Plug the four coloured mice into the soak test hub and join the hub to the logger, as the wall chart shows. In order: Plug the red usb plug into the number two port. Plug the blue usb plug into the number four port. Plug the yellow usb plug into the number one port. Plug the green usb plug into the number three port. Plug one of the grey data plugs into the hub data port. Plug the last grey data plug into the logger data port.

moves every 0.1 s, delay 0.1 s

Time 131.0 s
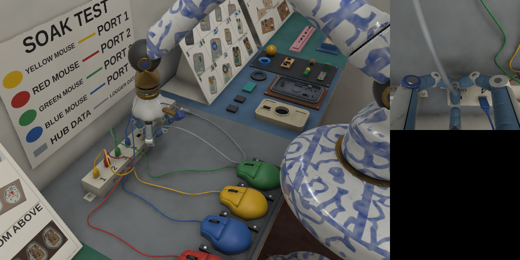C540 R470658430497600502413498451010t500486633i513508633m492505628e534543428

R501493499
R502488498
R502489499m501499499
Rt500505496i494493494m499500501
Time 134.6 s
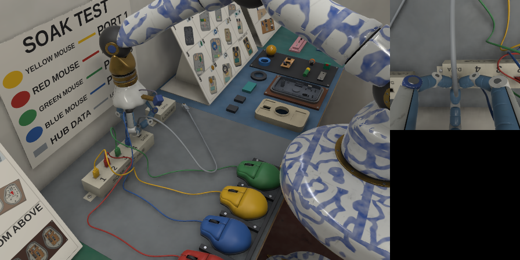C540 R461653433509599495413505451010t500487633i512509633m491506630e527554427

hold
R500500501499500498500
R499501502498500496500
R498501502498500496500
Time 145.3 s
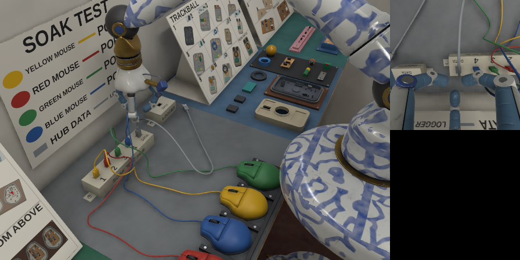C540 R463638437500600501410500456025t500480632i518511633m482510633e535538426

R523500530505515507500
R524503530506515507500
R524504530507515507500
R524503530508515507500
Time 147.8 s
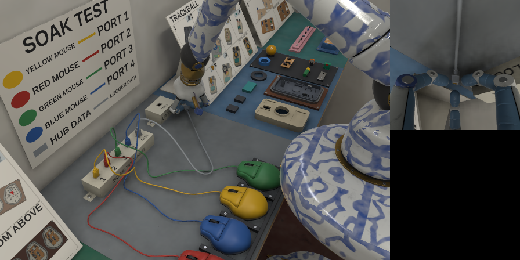C540 R491665475487591538404479517025t500480632i518511633m482510633e530539419

R500505500
R500505500
R500505500
R500504500
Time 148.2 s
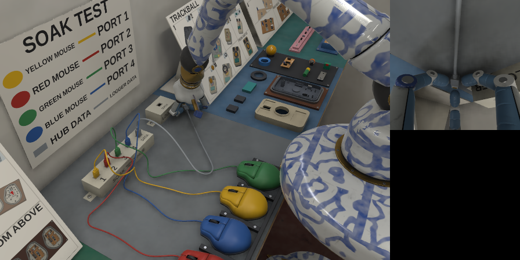C540 R491667475487591538404479517025t500480632i518511633m482510633e529540419

R500499500
hold
hold
hold
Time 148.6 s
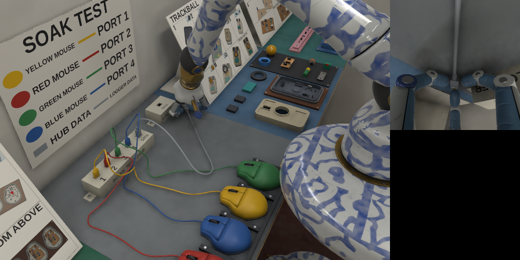C540 R491667475487591538404479517025t500480632i518511632m482510633e529540419

hold
hold
R501500500t500501500i499499500m502499499
Rt500504500i496497500m505497499
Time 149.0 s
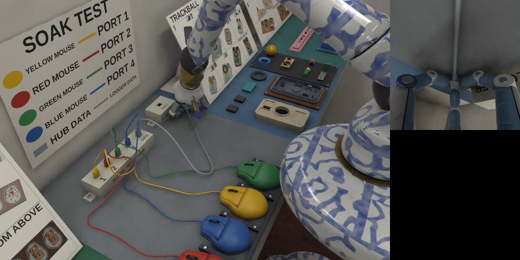C540 R491667475487591538404479517025t500480632i518511632m482510633e529540419

Rm505497500
Rt500504500i496498500m504498500
Rt500504500i496498500m503498500
Rt500499500i499499499m501500499
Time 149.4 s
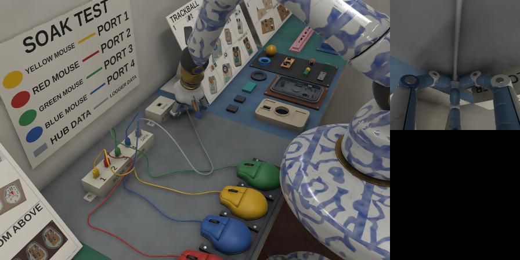C540 R491667475487591538404479517016t500483632i515508633m487507633e529540419

R500501500t500501499i497497497m503498498
Rt500502497i494496495m505497496
R500501500t500504497i493496495m506497496
R500501500t500502498i496497497m503498498
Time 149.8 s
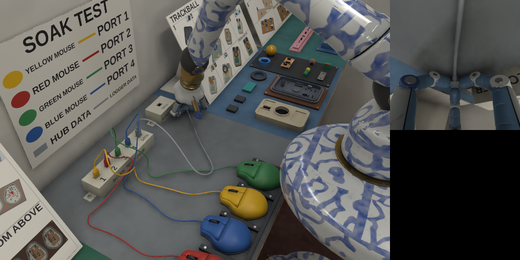C540 R491667475487591539404479517014t500484632i513508632m488507632e528540419

R500501500
Rt500503498m504498498
Rt500504498i496496497m504498497
Ri495495496m505497497
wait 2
R500487499500499500500
R499476498500496500500
R498477494500490500500i496496497m503498498
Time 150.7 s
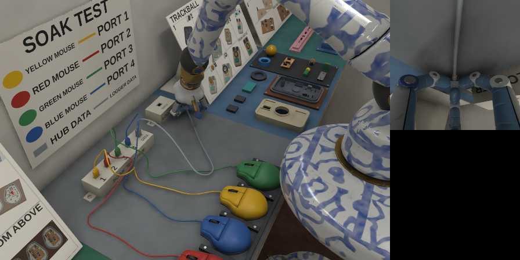C540 R491666475487591538404479516013t500483632i513508632m489506631e529539419

R496487491501485500500t500505497i495495496m503498498
R494492490501482500500t500504498i496495497
R494494489500481500500i497496497m502499499
R495495489500481500500i496495497
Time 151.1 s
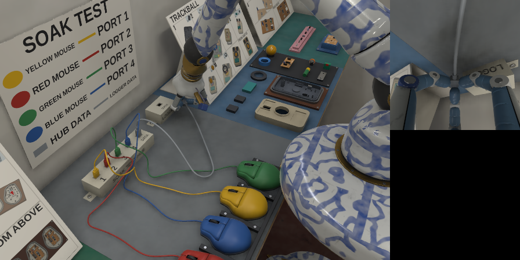C540 R489658472479591536402479497013t500483632i513508632m490506631e533533417

R494495489501481500500t500505497i495495496m503498498
R494495488501481500500t500504498i496495497m502499499
R495494489500481501500t500503498i497495497m501499499
R494495490500482501500i498495498
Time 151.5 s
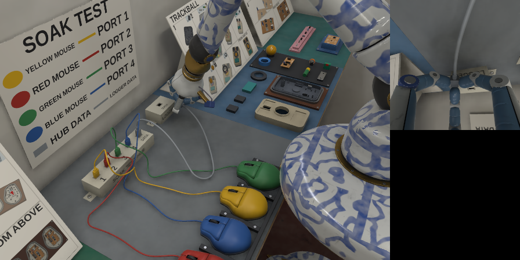C540 R486656467470590530407479470013t500483632i513508632m490506631e536530417

R493497491501483502500t500504498i497495497
R487501497502488505500t500504497m502499498
R482504504504494508500t500505497i496494496
R486506506504498508500m503498498
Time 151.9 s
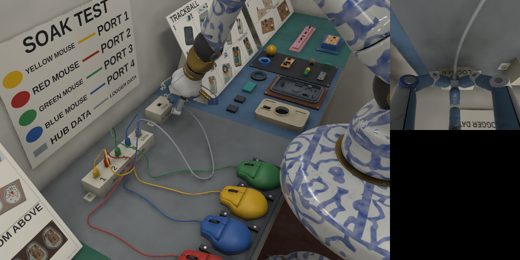C540 R483655463460588524418476449013t500483632i513508632m490505631e535529416

R494505504504500506500
R499503502m502498499
Rt500504497i498495497m500500501
R500500501501500501500
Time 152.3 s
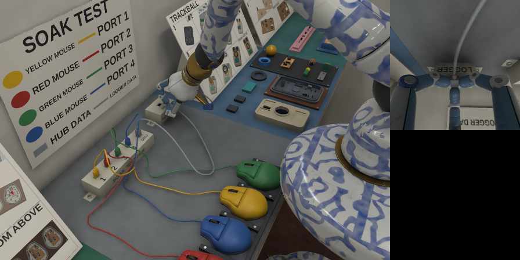C540 R479657465452583527421472446013t500483632i513507632m490505631e527535410

R500500500
Rt500504498m502499498
hold
hold
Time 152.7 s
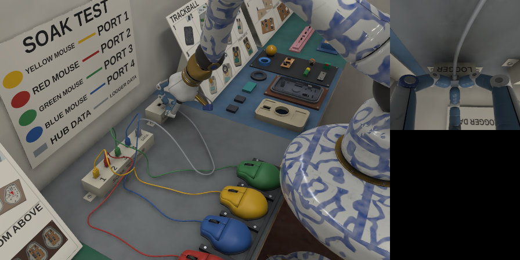C540 R478657465451583528421472446013t500484632i514507632m490505631e526535409

Ri496495498
Ri496495497
hold
hold
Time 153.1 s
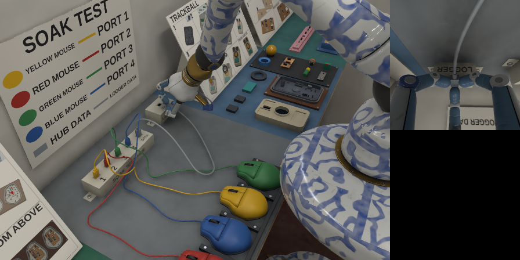C540 R479657465451583528421472446013t500484632i514507632m490505631e526535409

R500501500t500502498i498497498m501500499
R500502500t500501500i500499500m501500500
R500502500t500499500i501500500m499500500
R500502500t500498500i501501500m498501500
R500502500
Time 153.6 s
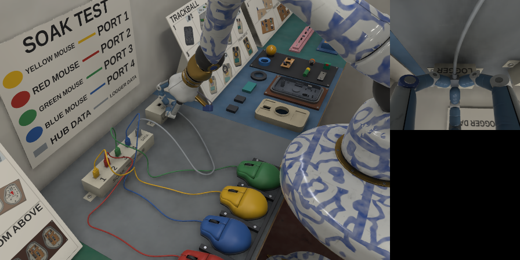C540 R479658465451583528421472446014t500483632i515507632m490505631e526536409

R500503500
R500503500t500501500
R500503500
hold
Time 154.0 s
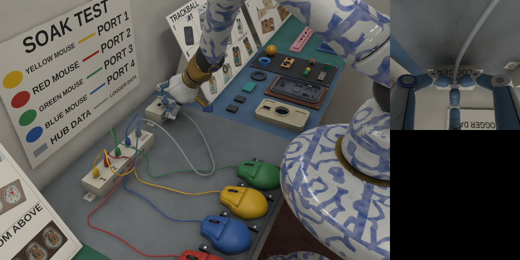C540 R479659465451583528421472446017t500482632i515508632m488506630e525536409

Rm501499501
hold
Rm502499501
Rt500503500i498499500m498502503
Rt500505501i496498501
Rt500502500i496498500
Ri498499499m500500501
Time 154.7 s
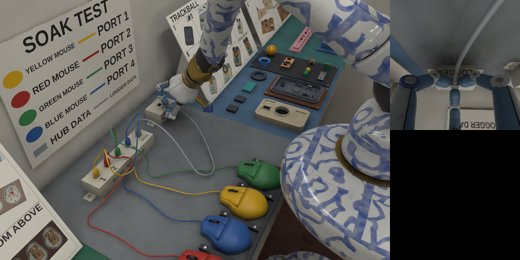C540 R479659465451583528421472446015t500484632i514508633m487507631e525537409

Rt500502497i496497496m504497498
hold
Rt500502498i497498497m504498499
R502497499
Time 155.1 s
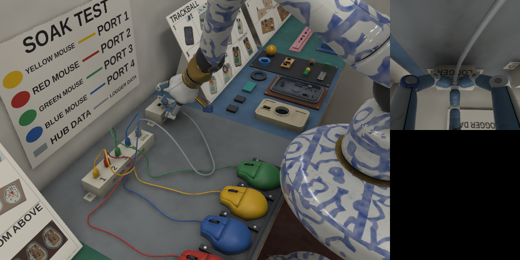C540 R479659465451583528421472446014t500485632i513508632m487507630e525537409

R505492497499500499500t500503499i497498498m505498499
R511493494498500497500i496497497m504498498
R517499490496500494500t500504498i495497497m504497497
R512503492495500491500
